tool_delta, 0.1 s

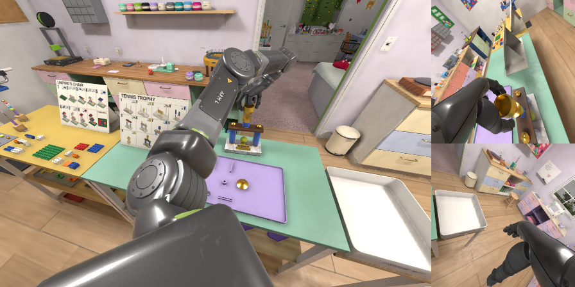R 504 233 -87, 0 100 0, 91 0 41, 96, tips 15 -12 123, 21 106 124, 4 106 125, -13 107 122, -28 104 102. L 152 351 633, 0 100 0, 99 0 14, 59, tips 15 -10 125, 24 -84 126, 6 -84 126, -10 -40 66, -22 -40 59. Base. Head 66 42. Camera 613, -1 68 73, 100 1 0

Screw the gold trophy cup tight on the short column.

R500500500500500500500t500500500 L499500500500500504492t500496500i500504500m500505500r500500500l500500500 B500500500
